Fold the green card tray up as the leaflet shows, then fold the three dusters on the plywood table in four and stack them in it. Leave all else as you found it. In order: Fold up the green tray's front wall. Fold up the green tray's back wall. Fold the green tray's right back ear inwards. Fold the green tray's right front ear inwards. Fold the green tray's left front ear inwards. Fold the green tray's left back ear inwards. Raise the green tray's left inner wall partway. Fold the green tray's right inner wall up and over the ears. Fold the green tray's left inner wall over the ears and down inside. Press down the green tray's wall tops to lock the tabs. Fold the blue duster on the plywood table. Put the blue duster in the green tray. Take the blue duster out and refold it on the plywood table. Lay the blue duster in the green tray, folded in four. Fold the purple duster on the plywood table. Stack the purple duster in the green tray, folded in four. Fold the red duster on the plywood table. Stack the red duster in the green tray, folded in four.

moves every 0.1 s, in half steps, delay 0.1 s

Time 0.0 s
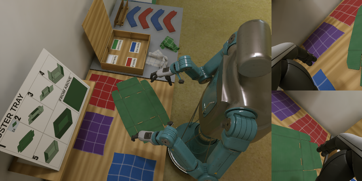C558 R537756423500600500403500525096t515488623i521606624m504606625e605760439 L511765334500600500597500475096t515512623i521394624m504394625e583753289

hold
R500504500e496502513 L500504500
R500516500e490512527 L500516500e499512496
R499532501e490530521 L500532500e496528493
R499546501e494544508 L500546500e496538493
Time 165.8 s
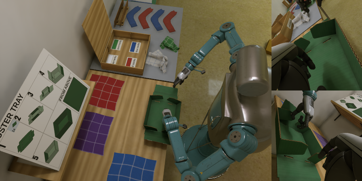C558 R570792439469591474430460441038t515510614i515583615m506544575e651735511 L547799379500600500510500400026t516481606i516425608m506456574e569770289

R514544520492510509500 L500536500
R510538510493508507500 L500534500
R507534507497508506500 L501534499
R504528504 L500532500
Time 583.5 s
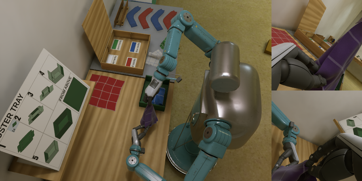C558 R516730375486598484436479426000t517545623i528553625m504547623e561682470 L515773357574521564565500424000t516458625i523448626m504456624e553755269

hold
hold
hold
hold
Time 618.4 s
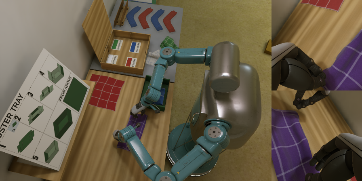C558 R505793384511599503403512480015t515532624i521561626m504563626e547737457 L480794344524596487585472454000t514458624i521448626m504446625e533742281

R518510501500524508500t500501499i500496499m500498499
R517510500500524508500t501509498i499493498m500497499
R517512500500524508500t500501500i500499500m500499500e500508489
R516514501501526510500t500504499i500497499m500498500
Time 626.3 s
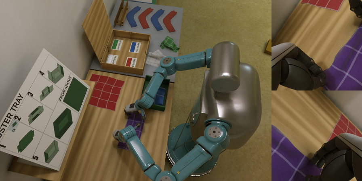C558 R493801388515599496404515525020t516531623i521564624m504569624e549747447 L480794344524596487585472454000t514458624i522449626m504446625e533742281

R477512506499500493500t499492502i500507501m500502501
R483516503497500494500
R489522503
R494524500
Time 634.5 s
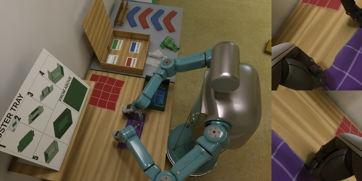C558 R489803387515599497404515522011t515536624i522561625m504563625e549747444 L480794344524596487585472454000t514457624i522448626m504446625e533742281

R487496484497486489500i499506500e493480476
R489498483499486490500e493476473
R490500482500488492500e496480470
R490502482500492494500e497486469
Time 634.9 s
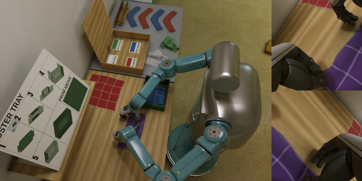C558 R487803384524597497404524512030t515524624i521569625m505569625e548743439 L480794344524596487585472454000t514457624i522448626m504446625e533742281

R489506480499494496500e501490465
R490510482499496496500
R494508489
R499504496500498500500
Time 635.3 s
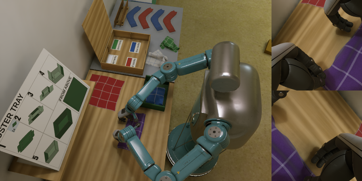C558 R485804380527596498404528508031t515524624i521569625m505570625e548741431 L480794344524596487585473454000t514457624i522448626m504446625e533742281

hold
R499500501500500500500
hold
hold
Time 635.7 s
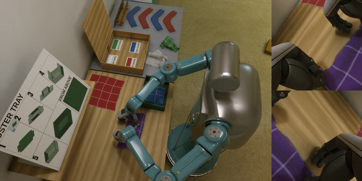C558 R485804380527596498404528507031t515524624i521569625m505570625e548741430 L480794344524596487585472454000t514457624i522448626m504446625e533742281

hold
R503504494500504500500
R504510490500508500500
R506512492500506503500
R506510497
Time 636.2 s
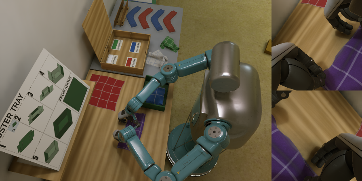C558 R486805379527596497404527511031t515524624i521569625m505570625e548741429 L480794344524596487585472454000t514457624i522448626m504446625e533742281

R504508501500500503500 L500500500
hold
R500500500
hold
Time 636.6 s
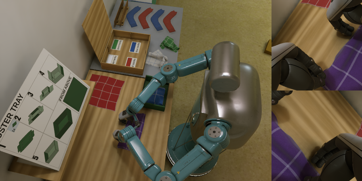C558 R486807379525597497404526511031t515524624i521569625m505570625e549743430 L480794344524596487585472454000t514457624i522448626m504446625e533742281

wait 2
R501502499500500503500t500503500i500497500m500498500
R503502497500500506500t500505500i500495500m500496500
R504502499501500507500i500494500
R504502499501500507500t500504501i500494500m500496501
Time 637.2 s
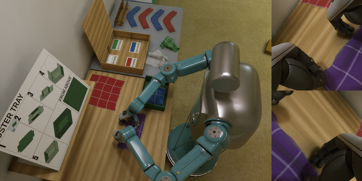C558 R486807379524597497404524511028t515525624i521568626m505569625e549743431 L480794344524596487585472454000t514457624i522448626m504446625e533742281

R504504499501500507500t500503501i500494500m500496501
R504502499500500508500t500504500i500494500m500496500
R503502500500500508500t500506500i500494500m500494500
R504502499501500507500t500506500i500494500m500494500
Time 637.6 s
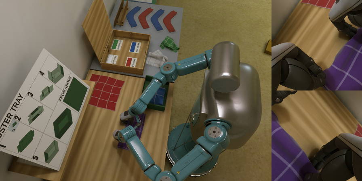C558 R487807378519598498402519511017t516530625i521561626m505564626e549744433 L480794344524596487585472454000t514457624i522448626m504446625e533742281

R504502499501500507500t500505500i500494500m500495500
R504502499500500508500t500506500i500494500m500494500
R504502499500500508500t499506500i500493499m500494500
R506502497501500507500t499506499i500493498m500494499
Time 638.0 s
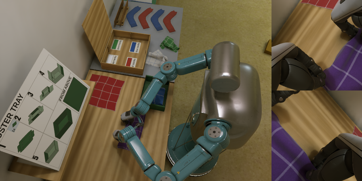C558 R487808378513599499401513511005t516536625i521554626m505557626e549745435 L480794344524596487585472454000t514457624i522448626m504446625e533742281

Rt500509499m500494499
Rt500504499i500497499m500494499
R500500500m500494499
Rt501515494i499490496m500496497
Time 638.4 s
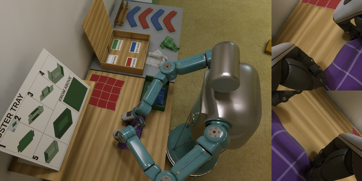C558 R488808378509600499401509511000t515538626i522552626m504551626e549746436 L480794344524596487585472454000t514457624i522448626m504446625e533742281

Rt502527490i498483493m500494496
Rt504535484i497478490m501491494
hold
hold
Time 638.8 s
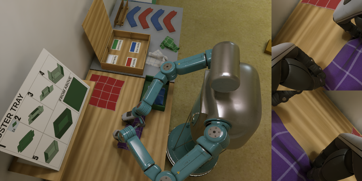C558 R488808378509600499401509511000t514538626i518551626m504550625e549746436 L480794344524596487585472454000t514457624i522448626m504446625e533742281

Rm499491495
hold
R500496500500502506500
R503488500501504516500
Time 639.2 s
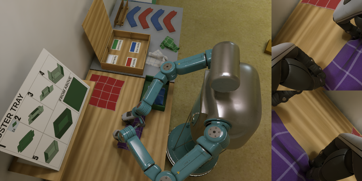C558 R488808378509600499401509511000t515538626i521550626m506550625e549746436 L480794344524596487585472454000t514457624i522448626m504446625e533742281

R504482501503508523500e501510513
R504482501504510524500e504516510
R506484500504508524500e507518504
R506486500504506524500e510522501
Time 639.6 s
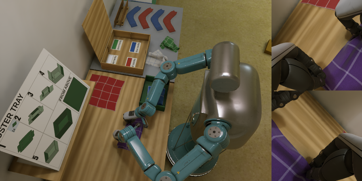C558 R488805378495600501401495516000t515538626i521550626m505549625e549747438 L480794344524596487585472454000t514457624i522448626m504446625e533743281

R506488500504506524500e510522499 Li499504499
R503490500504506524500e508520497
R503492500507504524500e511524494
R504492499507504524500e516528493 Li500503499
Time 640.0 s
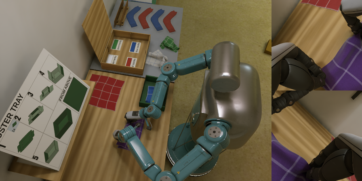C558 R489802378478597504405477520000t515538626i521550626m505549625e551752439 L480794344524596487585472454000t514458624i521448626m504446625e533742281

R503492500504506524500e517532491
R503494500504506524500e518532490
R501498499504504518500
R501498499
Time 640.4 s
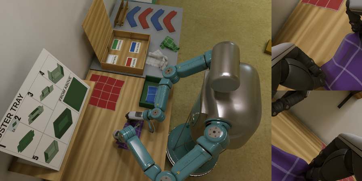C558 R489800378463593509410462522000t515538626i521550626m505549625e555758437 L480794344524596487585472454000t514458624i522449626m504446625e533742281

R500500500501500504500
R500500500
hold
R500498500499500499500 L499500501500502500500
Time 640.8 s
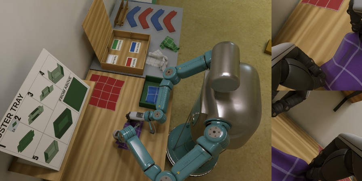C558 R489800378457590511413456522000t515538626i521550626m505549625e555759436 L480794344524596487585472454000t514458624i522449626m504446625e533742281

R504492499499498493500 L490500504501510501500
R508484497499496487500 L483500509501520501500
R510480496497494486500 L480500511501524501500
R513482496497494486500 L479500513503524503500
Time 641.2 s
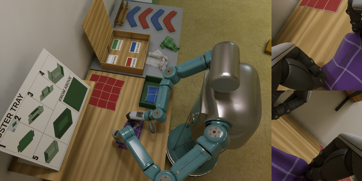C558 R490798378461592510411460521000t515538626i521550626m505549625e555758437 L479794345523596486581473448000t514458624i522449626m504446625e533742282

R513482496497494486500 L482500513503524503500
R514482494497494486500 L483500511500524503500
R514484494497494486500 L487500513501524504500
R514484494499494487500e492486506 L490502513503524503500
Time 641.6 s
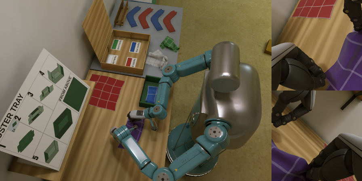C558 R493794376470595506406470518000t515538626i521550626m505549625e554756439 L474794347518597483571475434000t514458624i522449626m504446625e530743286

R516484493499494490500e489480506 L490508510503524503500
R516486493499496490500e489480506 L490512513506524503500
R518488493499496490500e490480504 L493518513506524503500
R518488493499496490500e492482503 L494522511504524504500
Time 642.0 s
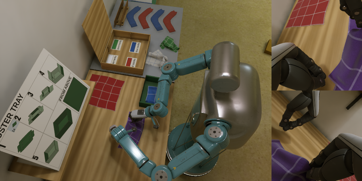C558 R496791375478597504404478515000t515538626i521550626m505549625e552753441 L472796350513598483559478422000t514458624i522449626m504446625e529744288

R518488493499496490500e492482503 L496524513504524504500
R518490493499496490500e493484501 L499524513503522503500
R511494497499496493500e496488501 L499516507501514501500
R504498499 L500506503
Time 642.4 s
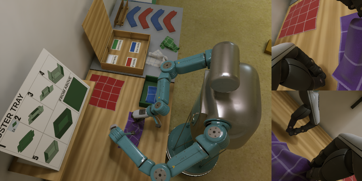C558 R500789373485599502402485512000t515538626i521550626m505549625e550749441 L471800353508598484545482412000t514458624i522449626m504446625e529746290

hold
hold
hold
hold
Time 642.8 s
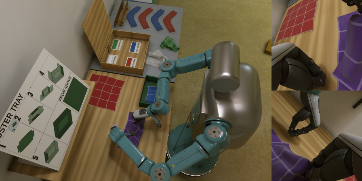C558 R501789373486599501402486511000t515538626i521550626m505549625e550749441 L471801353507598484543482411000t514458624i522449626m504446625e529747291

R510496496500498500500 L501486504497506497500t501501500i500499500m500497501
R521490493500494500500 L503474508493512496500t500517502i501486502m499485502
R525490491500492500500 L506472511490516496500t501528502i501466502m500474502
R527492493500492500500 L509476511489516497500t501532501i500465500m500471500
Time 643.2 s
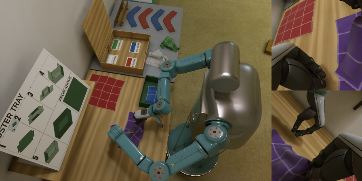C558 R504787372486599501401486508000t515538626i521550626m505549625e550749442 L471798354508598480537479410011t514466625i522442627m504438626e527745292

R525494491501492499500 L510478513490514496500t501526499i498477498
R525494491501492499500 L510480513490512496500i498489497m500487498
R527496490500492500500 L513484513492512497500
R525500491500494500500 L516486513492510497500t500503499i500497499
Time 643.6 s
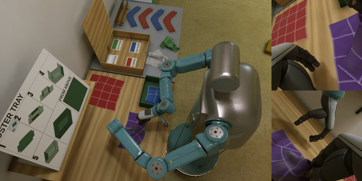C558 R509786370486599501401486502000t515538626i521550626m505549625e550749442 L474793356508596472527471408069t515495625i521411626m504412625e524743296

R525502491500494500500 L517488514492510497500
R524502490500494500500 L518488516493510499500
R524506490500494500500e500500500 L521488516493510499500
R524508490499492501500 L525490514493510499500
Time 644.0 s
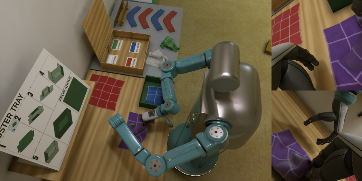C558 R514786369486599500401486499000t515538626i521550626m505549625e551750442 L477791359507594467521466408073t515497624i521409625m504410625e523741299

R525510491499492501500 L527494516493510499500
R525510491500494500500 L528494517492510497500
R524514490501494501500 L533496518492510497500
R523514491501494501500 L531498517493510499500
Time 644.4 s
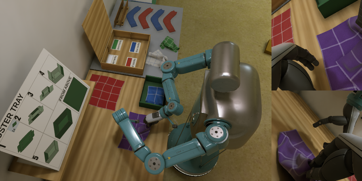C558 R519788367485599499401485494000t515538626i521550626m505549625e551751442 L482789362505592461514461409073t515497624i521409625m504410625e522740301

R514510494500496500500 L518498510
L506498503499502499500
R500500500
hold
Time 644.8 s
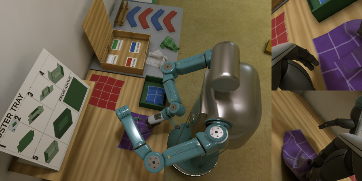C558 R522790365485599499402484491000t515538626i521550626m505549625e552753442 L487789364504591458509458410073t515497624i521409625m504410625e521740302

hold
R500500500
hold
L506502506499502499500t500494500i500506500m500506500
L516506516494504494500t500488500i500512500m500511500
L523510523493506490500t500487500i500513500m500512500e490496527
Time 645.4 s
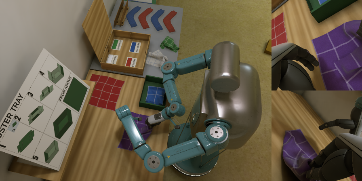C558 R522790365485599499402485491000t515538626i521550626m505549625e552753442 L487789364505590457508457410067t515495624i521412625m504413625e521740302

L523510523493506487500t500496500i500502500m500501500
L521512518493506487500t500488499i500507500m500503500
L523514517491508489500t500498500i500502500m500503500
L521514513491508489500t500495500i500505500m500503500
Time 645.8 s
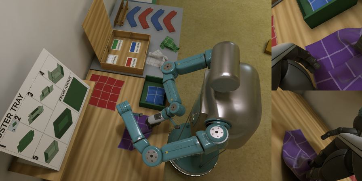C558 R522790365485599499402485491000t515538626i521550626m505549625e552753442 L492791369510587452500452412046t515482624i521422625m504420625e520740308

L521514510493506490500t501486498i500511498m500508499
L518516504493506490500t500501500i500499500m500501500
L518516501494506492500i500497500
L518518499494504492500t499509501
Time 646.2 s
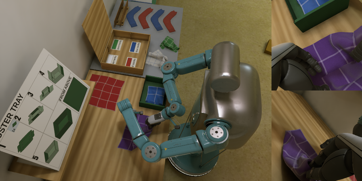C558 R522790365485599499402485491000t515538626i521550626m505549625e552753442 L497794370514583446491447416035t516476624i521427625m504425625e519742313

L518520496494504492500
L518520496496504493500
L518520496496504496500
L520524494494504494500
